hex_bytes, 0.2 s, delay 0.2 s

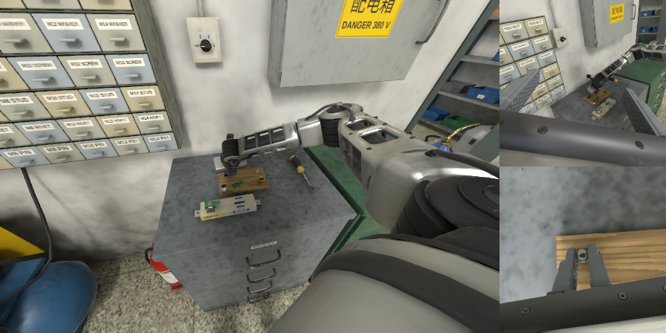R -90 457 521, -18 83 52, 94 0 33, 15. L -379 -14 -6, 50 7 86, 79 37 -49, 110. Base. Head -37 40. Camera 497, 0 64 77, 100 0 0

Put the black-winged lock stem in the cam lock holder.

7F68097068097FF7F2FFF800800800800800800000800800800800800
